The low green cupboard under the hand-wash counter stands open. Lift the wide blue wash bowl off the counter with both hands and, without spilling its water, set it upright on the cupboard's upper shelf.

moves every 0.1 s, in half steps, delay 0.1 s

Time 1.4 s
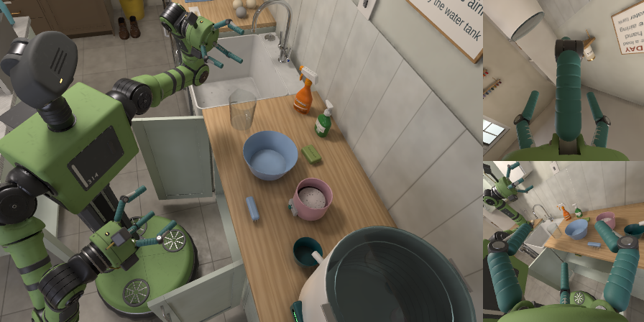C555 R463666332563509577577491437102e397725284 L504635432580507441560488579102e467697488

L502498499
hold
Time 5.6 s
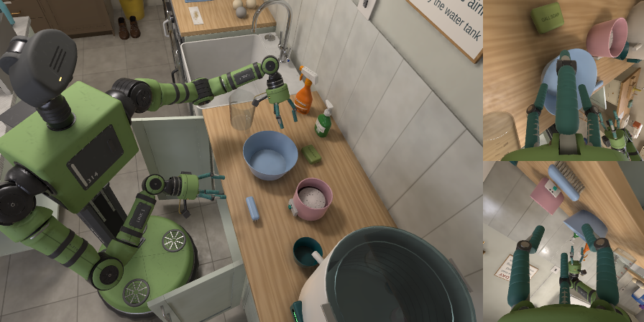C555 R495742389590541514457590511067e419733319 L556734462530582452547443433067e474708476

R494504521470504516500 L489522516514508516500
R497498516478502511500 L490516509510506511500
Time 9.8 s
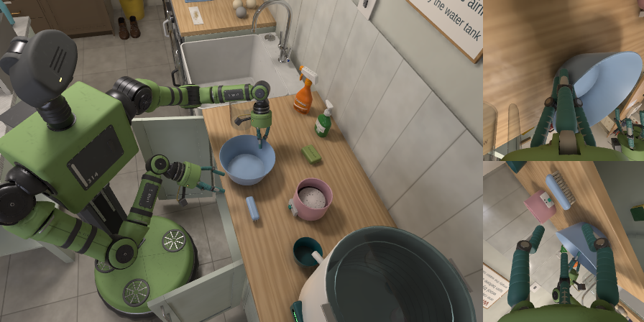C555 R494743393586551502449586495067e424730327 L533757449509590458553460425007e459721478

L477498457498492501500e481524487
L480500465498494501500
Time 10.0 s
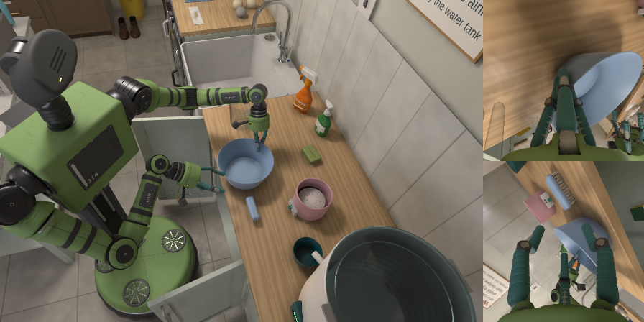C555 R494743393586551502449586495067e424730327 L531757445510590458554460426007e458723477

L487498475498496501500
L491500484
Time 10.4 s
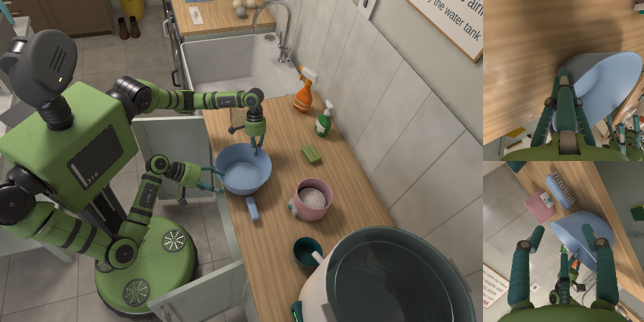C555 R494743393586551502449586495067e424730327 L529757440511590458556460428007e456725476

hold
L500500500
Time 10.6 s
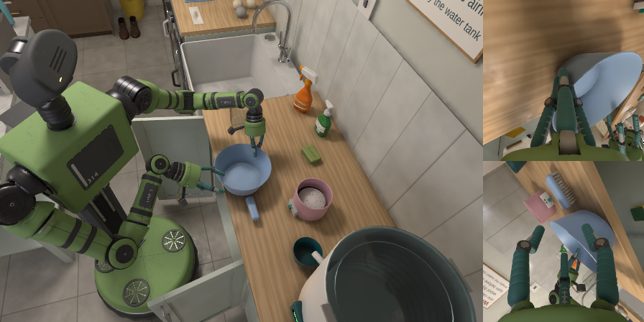C555 R494743393586551502449586495067e424730327 L528757440511590458556460428007e456725476

hold
R502500499
R506506500499500503500
R514512497497500505500
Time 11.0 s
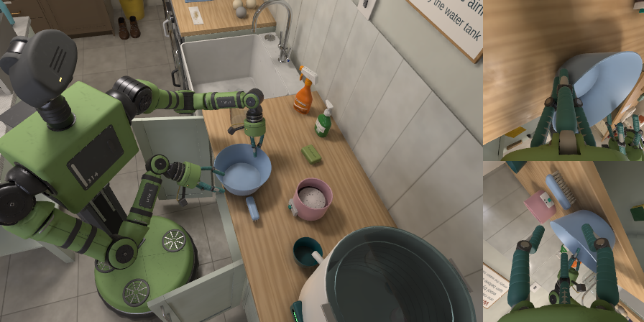C555 R494743393586552502449586495067e424730327 L529757440511590458556460428007e456725476

R528524495496502508500
R542536492495502510500
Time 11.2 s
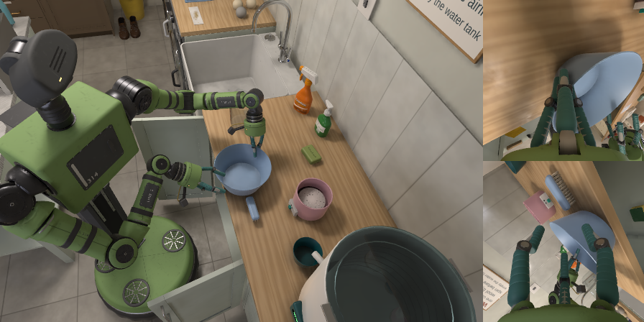C555 R495744393585553502447585494067e425730328 L529757440511590458556460428007e456725476

R551542496496502512500
R554542499494500513500
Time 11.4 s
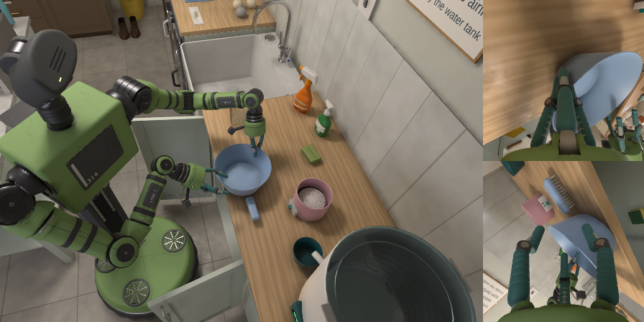C555 R499747392583556500445583493067e426729329 L529757440511590458556460428007e456725476

R549536503495500510500
R541530503498500507469
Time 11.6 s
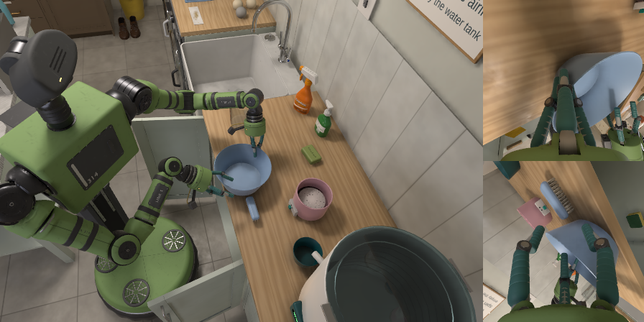C555 R504751392581559499441581492067e427728331 L529757440511590458556460428007e456725476

R529522505
R520514504501500502500
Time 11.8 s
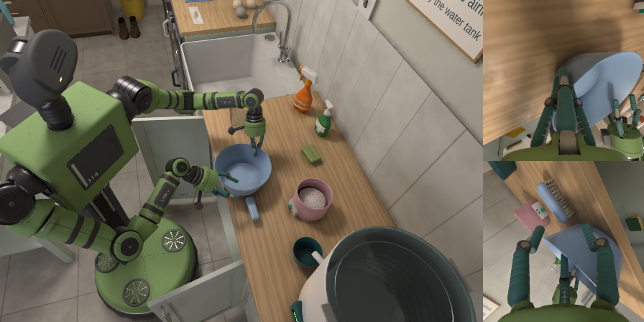C555 R507754393580560498440579492060e428727333 L529757440511590458556460428007e456725476

hold
hold
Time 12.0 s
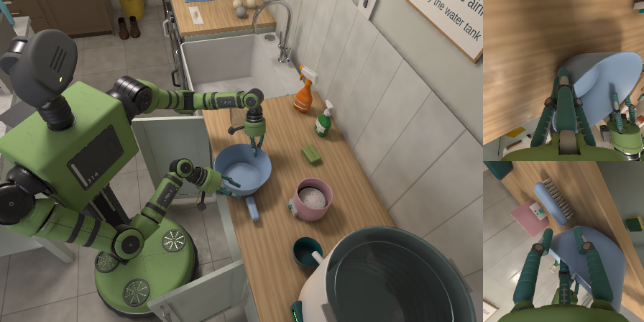C555 R509755393580561499440579492036e429726334 L529757440511590458556460428007e456725476

hold
R500500500500500500464
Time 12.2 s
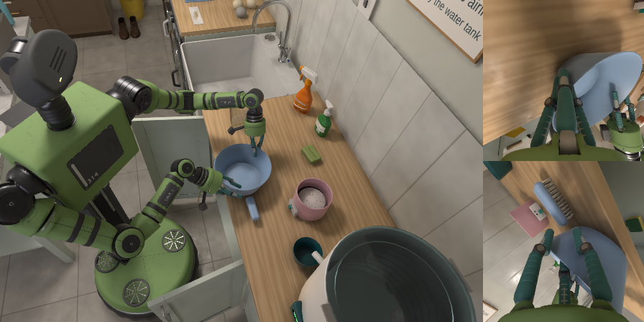C555 R509755393579561498439579492036e429726334 L529757440511590458556460428007e456725476

hold
hold
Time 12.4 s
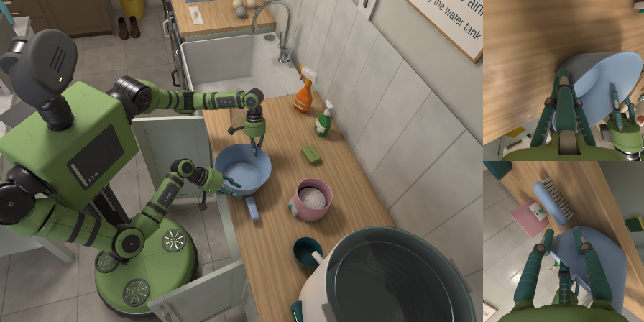C555 R509755393579561498439579492029e429726334 L529757440511590458556460428007e456725476

hold
hold
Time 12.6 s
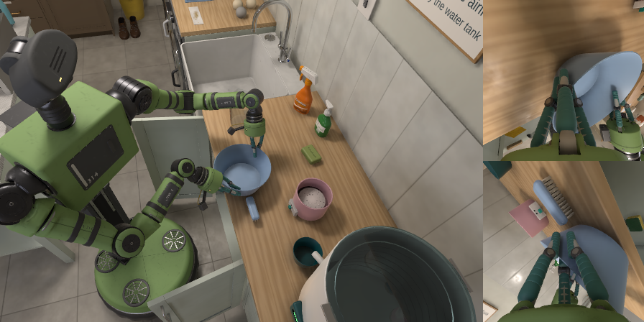C555 R509755393579561499439579491012e429726334 L528757440511590458556460428007e456725476

hold
hold
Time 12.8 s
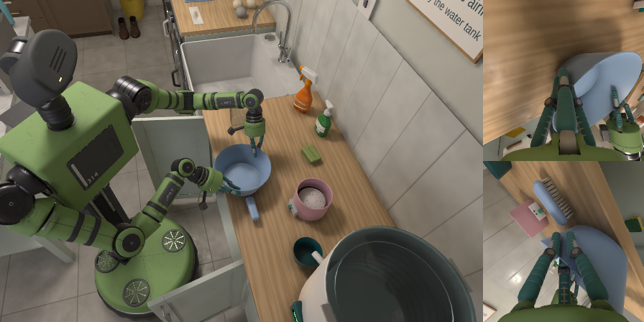C555 R509755393579561498439579491012e429726334 L528757440511590458556460428007e456725476

hold
R499492496 L499492503
R497484497 L496484501
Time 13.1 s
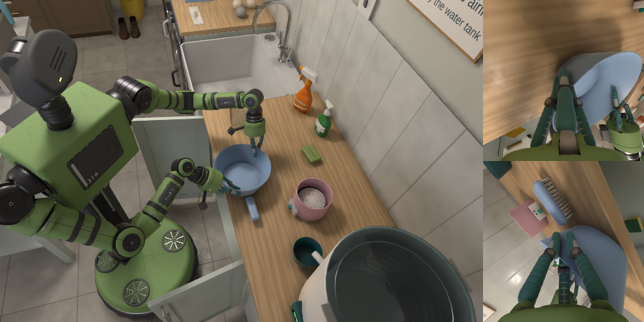C555 R509755393579561498439579491012e429726334 L528757440511590458556460428007e456725476

R492468494 L491468499
R483460493 L484460495e497484518
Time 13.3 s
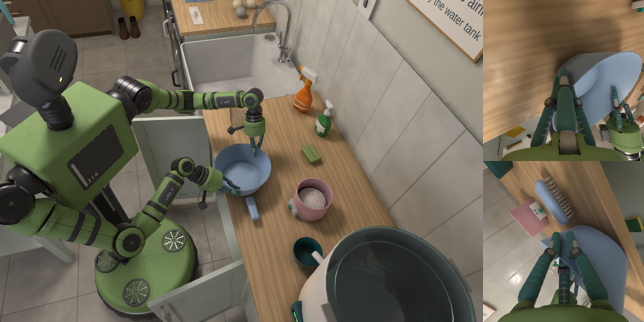C555 R509753393579561498439579491012e429726334 L528755439511590458556460428007e456724476

R473458488 L472458492e490480527
R461466485 L462466487e481486525
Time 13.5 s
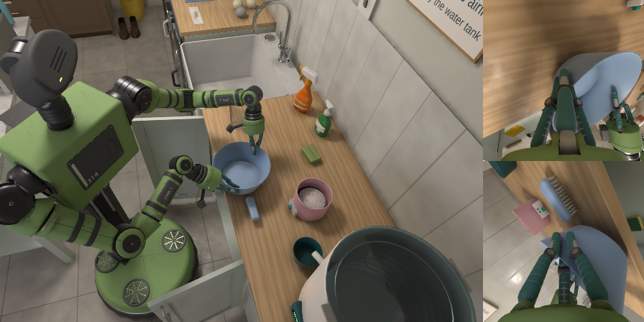C555 R507749393579561498439579491012e429726333 L526751439511590458556460428007e455723478

R447476480 L448476482e467494521
R437488475 L437486477e458494525
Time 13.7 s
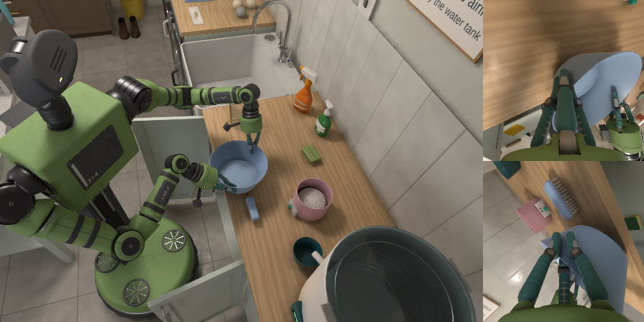C555 R503747391579561498439579491012e429726330 L522749437511590458556460428007e453722480

R431494470 L430494473e451498523
R430498466e472518454 L431498470
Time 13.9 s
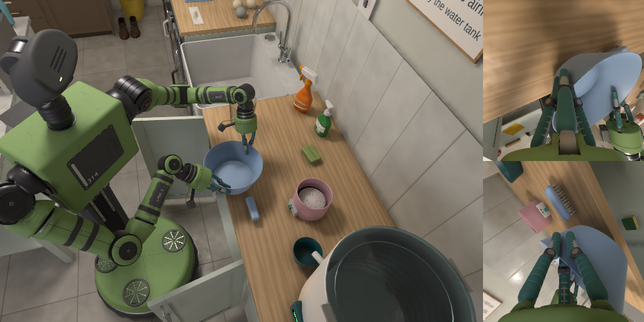C555 R497746389579561498439579491012e426728327 L516748435511590458556460428007e449722482

R432500461 L433500463
R437502456 L437502458
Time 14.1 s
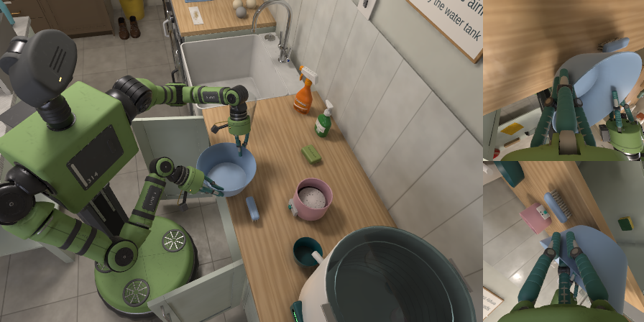C555 R491746386579561498439579491012e424729323 L511748432511590458556459428007e445723483

R443504447502502499500 L443506449
R448506439 L448506444
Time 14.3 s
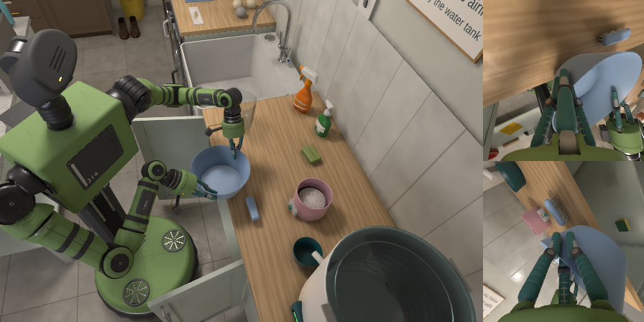C555 R486747382579561498439579491012e421731319 L505749428511590458556460428007e442724482

R452508432 L453508435
R456510424 L455510427e499522479
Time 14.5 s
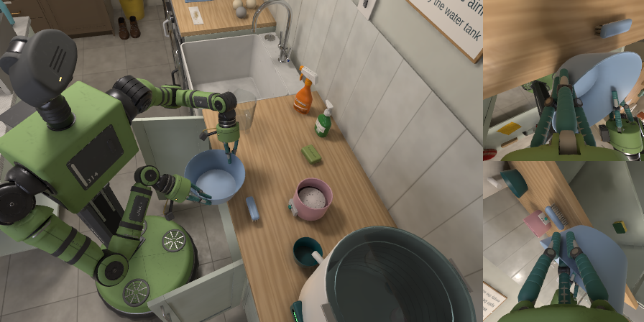C555 R482747376579561498439579491012e418732313 L501749422511590458556460428007e441725482

R456512411 L457512415e510526472
R454514399 L455514403e518528465
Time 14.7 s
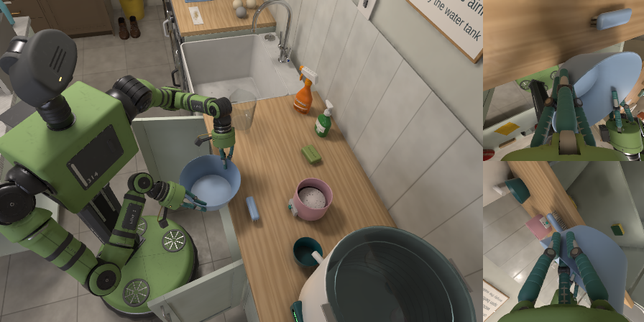C555 R478748370579561498439579491012e413732306 L497750416511590458556460428007e442727480

R452514387 L453514389e527530455
R450516380 L450516382e532536443
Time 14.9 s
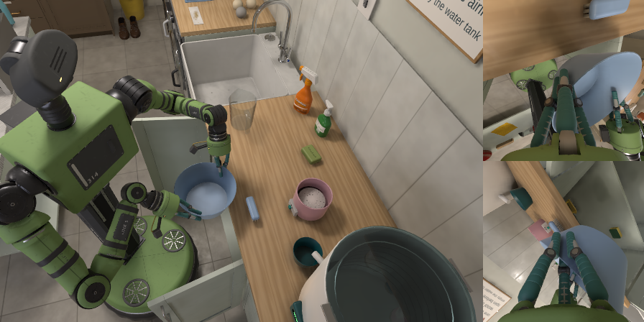C555 R474750360579561498439579491012e407731297 L493752406511590458556460428007e444730476

R450514382 L453516383e530540433
R453514389 L455514391e526540426
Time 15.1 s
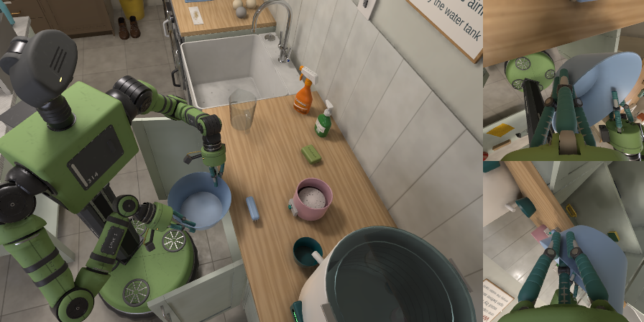C555 R470751350579561498439579491012e398728287 L489753396511590459556460427007e447733471

R461510408 L463512409496502501500
R469510426502502499500 L469510426e522520451
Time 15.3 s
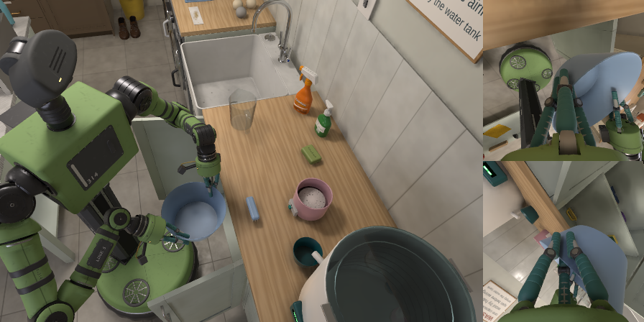C555 R466752341579561498439579491012e390723280 L486754387511590458556460427007e449736464

R479506448 L479506450e522506472
R486504465 L487504466e521498487
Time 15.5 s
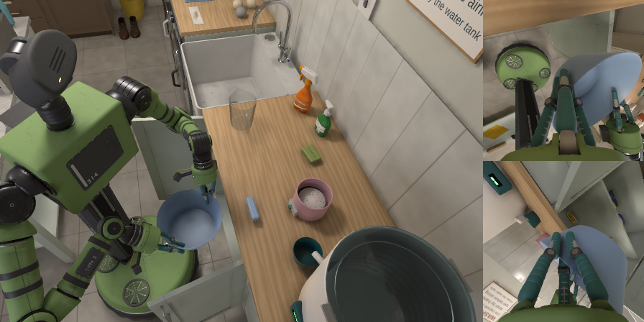C555 R464753336579561497439579491012e385720276 L483755382511590458555460427007e451737461

R492502482 L492502484499500503500
hold
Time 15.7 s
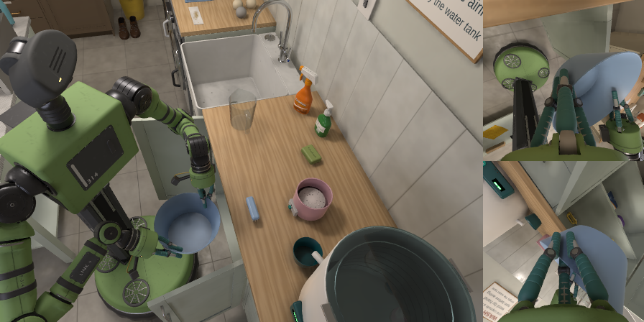C555 R463753334579561497439579491012e383719275 L483755380511590458555460427007e452737460

hold
hold
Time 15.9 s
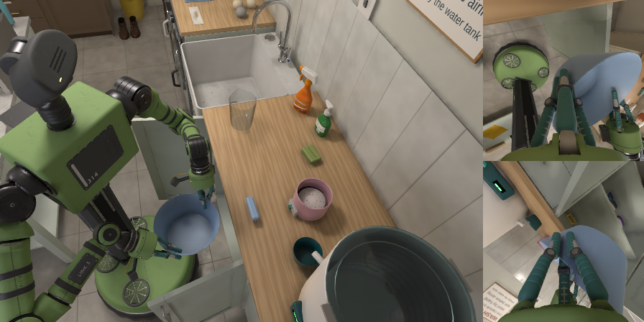C555 R463753334579561497439579491012e382719275 L482755380510590458555460427007e453737460

hold
R502502499 L501504502
R502508499e499506498 L501510502e497508505
R502518499e499516498 L501518502e497516505
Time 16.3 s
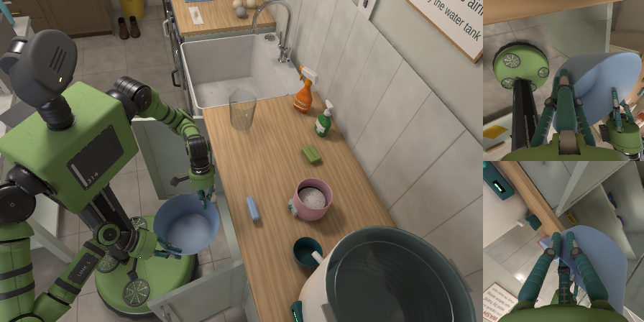C555 R463753334579561497439579491012e383719275 L482755380510590458555460427007e452737460

R502526499e499526498 L501526502e499526504
R502534499e497534499 L501532502e499534503
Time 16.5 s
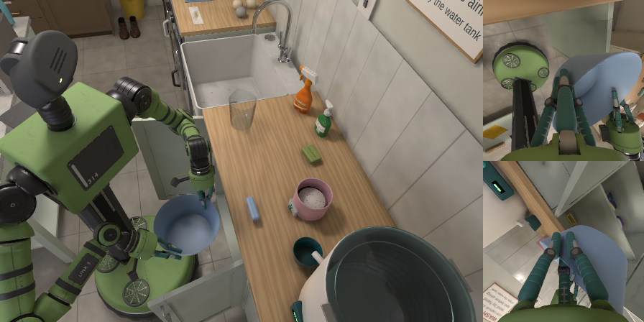C555 R463755334579561497439579491012e383721275 L482757380510590458555460427007e453739460

R502540499e497542499 L501540502e499542503
R500548500e497548499 L501548502e497548503
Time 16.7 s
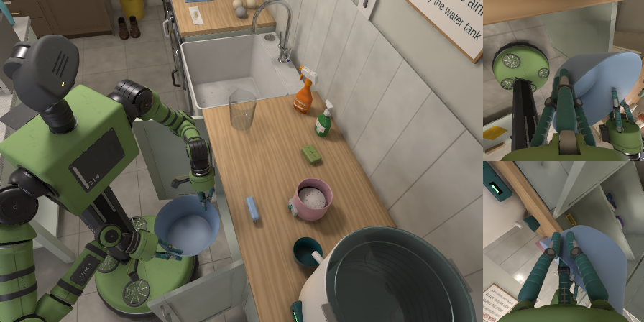C555 R463758334579561497439579491012e383724275 L482760380510590458555460427007e453743460

R500556500e496552501 L501556502e496550506
R500564500e494554502 L501564502e492550507
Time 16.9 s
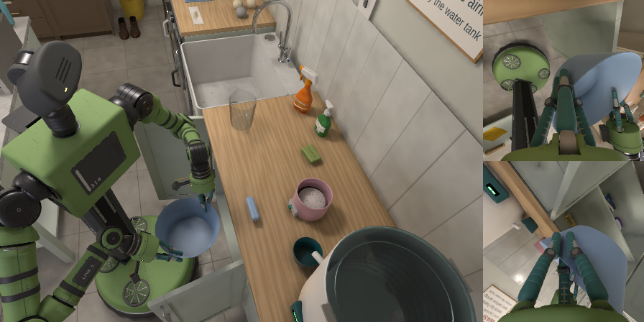C555 R463762334579561497439579491012e383729275 L482764380510590458555460427007e452747460

R502560499e494552502 L501560502e494550506
R502556499e496552499 L501556502e494550506
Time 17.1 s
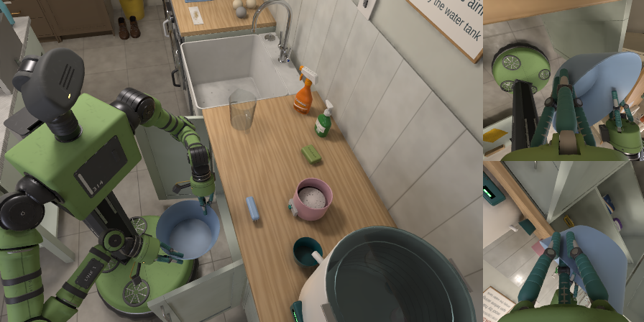C555 R463768334579561497439579491012e382733275 L482770380510590458555460427007e452751461

R502550499e497550499 L501550502e497550503
R500550500e497550499 L501550502e497550503
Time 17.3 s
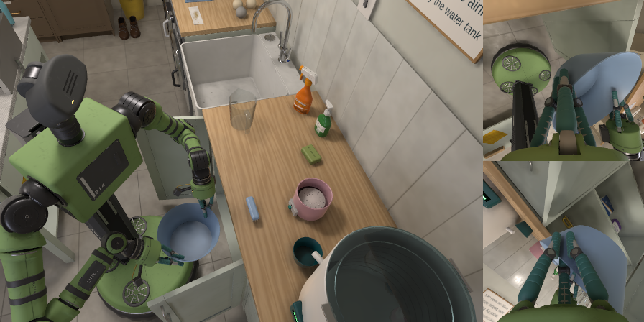C555 R463773334579561497439579491012e382738275 L482775380510590458556460427007e452756461

R500548500e497550499 L501548502e499550503
R500548500e497550499 L501548502e499550503
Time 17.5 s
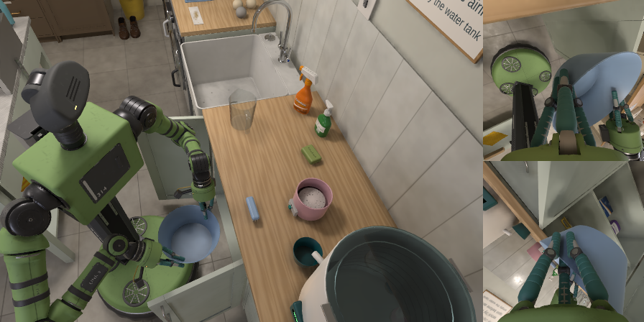C555 R463777334579561497439579491012e382742275 L482779380510590458555460427007e452760461

R502550499e496552499 L501550502e497550503
R502550499e497550499 L501550502e497550503
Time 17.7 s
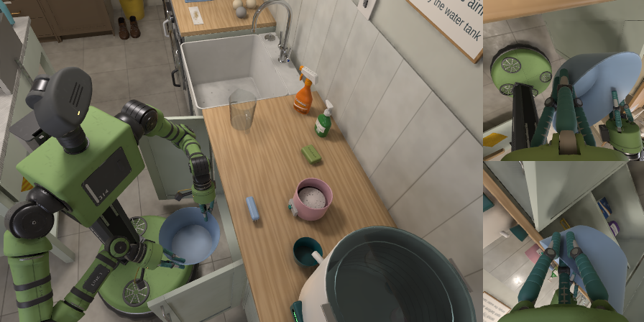C555 R463781334579561497439579491012e382746275 L482783380510590458555460427007e452764461

R502550499e497550499 L501550502e497550503
R500548500e497550499 L501548502e499550503
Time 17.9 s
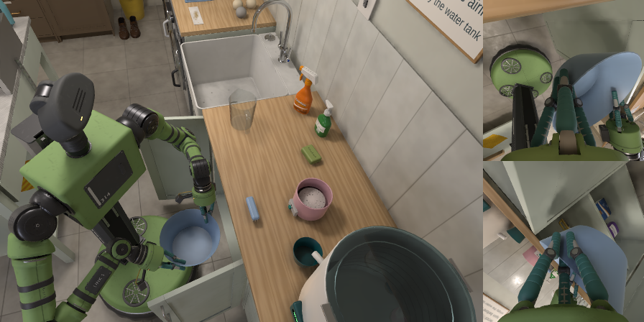C555 R463786334579561497439579491012e382751275 L482788380510590458555460427007e452769461

R500550500e496550499 L501552502e497550505
R500550500e496550499 L501550502e497550505
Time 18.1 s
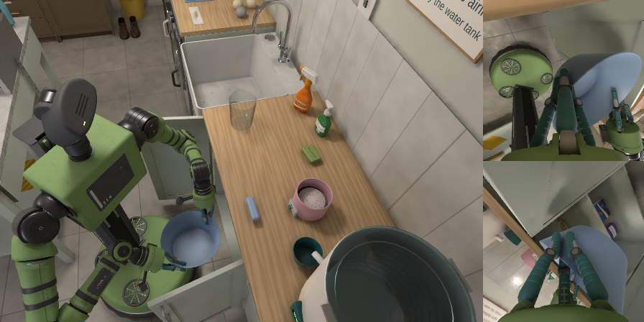C555 R463790334579561497439579491012e382755275 L482792380510590458555460427007e452773461

R502548499e497550499 L501548502e499550503
R502550499e497550499 L501550502e499550503
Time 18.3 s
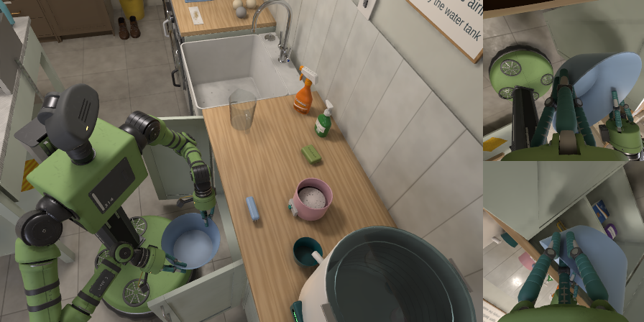C555 R463794334579561497439579491012e382759275 L482796380510590458555460427007e452777461

R502550499e497550499 L501550502e499550503
R500552500e497550499 L501552502e497550503
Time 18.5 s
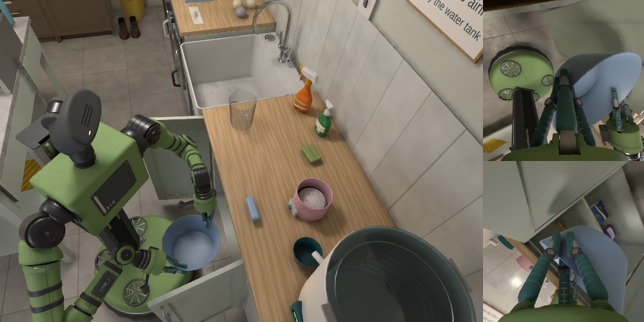C555 R463799334579561497439579491012e382764275 L482801380510590458555460427007e452782461

R500550500e497550499 L501550502e497550503
R500550500e497550499 L501550502e497550503
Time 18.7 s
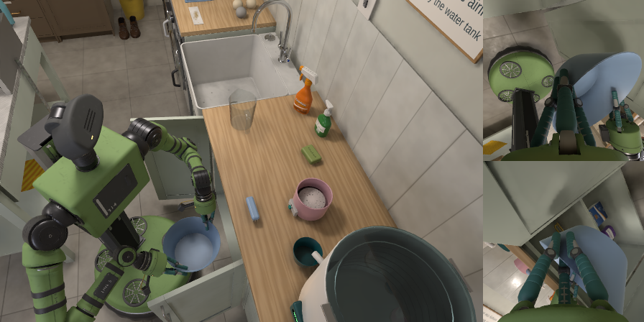C555 R463803334579561497439579491012e382768275 L482805380510590458555460427007e452786461

R502550499e496550499 L501550502e497550503
R502550499e496550499 L501550502e497550503
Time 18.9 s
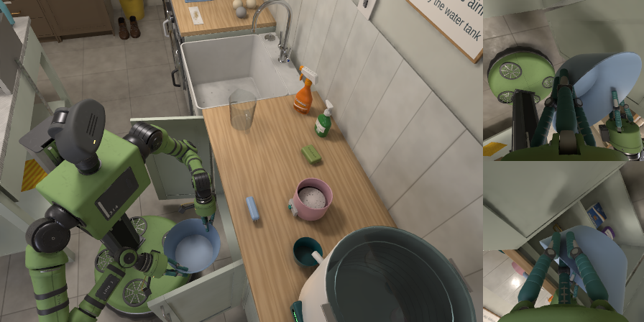C555 R463807334579561497439579491012e382772275 L482809380510590458555460427007e452790461

R502550499e496550499 L501550502e499550503
R500548500e497550499 L501548502e499550503
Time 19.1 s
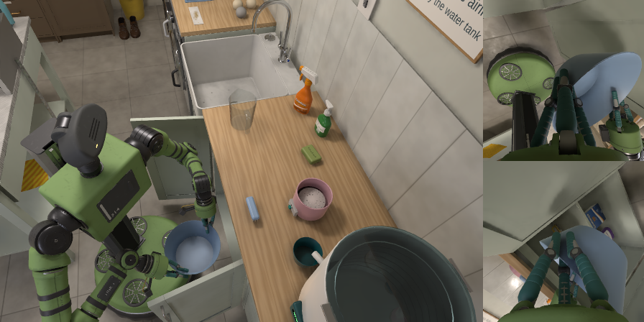C555 R463812334579561497439579491012e382777275 L483814380510590458555460427007e452795461

R500548500e497550499 L501548502e499550503
R500548500e497548499 L501548502e499550503
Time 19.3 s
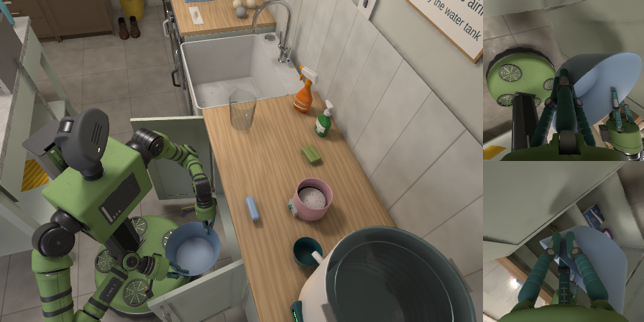C555 R463816334579561497439579491012e382781275 L482818380510590458555460427007e452799461

R502550499e497550499 L501550502e497550505
R502550499e497550499 L501550502e499550503
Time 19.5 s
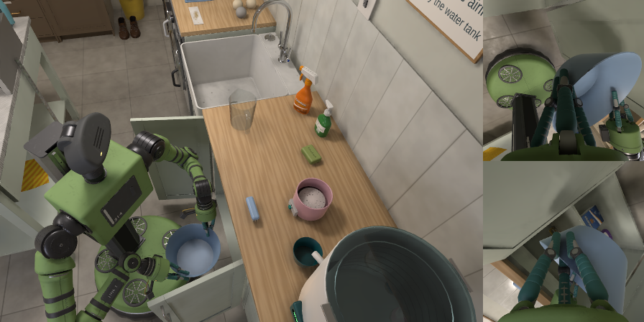C555 R463820334579561497439579491012e382785275 L482822380510590458555460427007e452803461

R502550499e497550499 L501550502e499550503
R501550497e496550499 L501550502e497550503
